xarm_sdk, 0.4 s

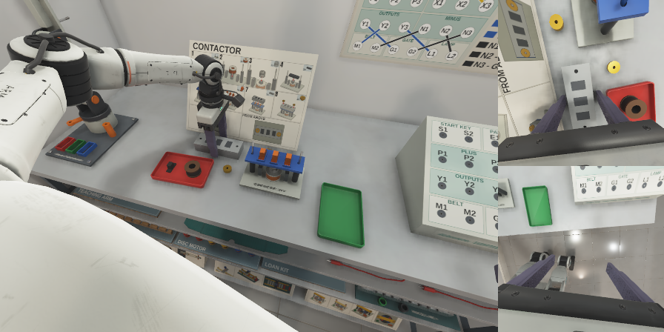R 350 -267 254, 0 0 -100, 0 -100 0, 128. L 552 390 22, 0 0 -100, -98 -22 0, 74. Base. Head 29 49. Camera 138 38 531, 57 32 -76, 49 -87 0
right.set_servo_cartesian([349.8, -266.8, 254.3, -180.0, 0.0, 0.0])
right.set_gripper_position(850)
left.set_servo_cartesian([552.0, 389.6, 22.1, -179.8, 0.0, -77.3])
left.set_gripper_position(493)
base.move(0.0, 0.0, 0.0)
head.move(29.4, 49.3)

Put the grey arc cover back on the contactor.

left.set_servo_cartesian([552.1, 389.6, 21.2, -179.6, -0.1, -77.3])
left.set_gripper_position(227)
base.move(-0.2, -0.1, 0.0)
head.move(29.3, 49.2)
